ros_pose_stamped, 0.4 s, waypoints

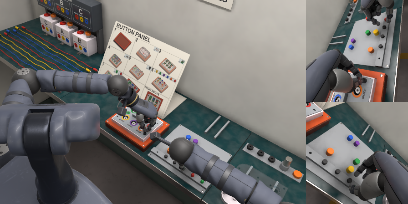R 471 -129 901, 0 0 -100, 100 -6 0, 10, tips 15 29 125, 15 64 126, 6 44 74, -10 40 66, -22 39 59. L 518 64 927, 0 0 -100, -53 85 0, 0, tips 15 -42 124, 17 -54 126, 6 -44 69, -10 -41 61, -21 -40 55. Camera -136 -293 1724, 67 34 -66, 51 -86 6
right_pose: {position: {x: 0.4710, y: -0.1288, z: 0.9012}, orientation: {x: -0.727, y: -0.687, z: -0.001, w: 0.000}}
right_gripper: {position: 0.0096}
right_thumb: {thumb_x: 0.0147, thumb_y: 0.0294, thumb_z: 0.1246}
right_index: {index_x: 0.0151, index_y: 0.0641, index_z: 0.1259}
right_middle: {middle_x: 0.0065, middle_y: 0.0439, middle_z: 0.0742}
right_ring: {ring_x: -0.0102, ring_y: 0.0401, ring_z: 0.0660}
right_little: {little_x: -0.0215, little_y: 0.0391, little_z: 0.0594}
left_pose: {position: {x: 0.5183, y: 0.0644, z: 0.9272}, orientation: {x: -0.274, y: 0.962, z: -0.002, w: 0.000}}
left_gripper: {position: 0.0000}
left_thumb: {thumb_x: 0.0149, thumb_y: -0.0423, thumb_z: 0.1238}
left_index: {index_x: 0.0167, index_y: -0.0536, index_z: 0.1259}
left_middle: {middle_x: 0.0059, middle_y: -0.0435, middle_z: 0.0685}
left_ring: {ring_x: -0.0096, ring_y: -0.0411, ring_z: 0.0610}
left_little: {little_x: -0.0213, little_y: -0.0403, little_z: 0.0551}

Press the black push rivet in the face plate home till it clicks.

right_pose: {position: {x: 0.4711, y: -0.1286, z: 0.9020}, orientation: {x: -0.726, y: -0.688, z: -0.001, w: 0.000}}
right_thumb: {thumb_x: 0.0148, thumb_y: 0.0301, thumb_z: 0.1246}
right_index: {index_x: 0.0154, index_y: 0.0641, index_z: 0.1259}
right_middle: {middle_x: 0.0064, middle_y: 0.0434, middle_z: 0.0739}
right_ring: {ring_x: -0.0103, ring_y: 0.0402, ring_z: 0.0656}
right_little: {little_x: -0.0209, little_y: 0.0389, little_z: 0.0590}
left_pose: {position: {x: 0.5174, y: 0.0659, z: 0.9253}, orientation: {x: -0.273, y: 0.962, z: -0.001, w: 0.000}}
left_thumb: {thumb_x: 0.0155, thumb_y: -0.0470, thumb_z: 0.1225}
left_index: {index_x: 0.0170, index_y: -0.0493, index_z: 0.1247}
left_middle: {middle_x: 0.0059, middle_y: -0.0435, middle_z: 0.0690}
left_ring: {ring_x: -0.0098, ring_y: -0.0411, ring_z: 0.0613}
left_little: {little_x: -0.0210, little_y: -0.0402, little_z: 0.0551}
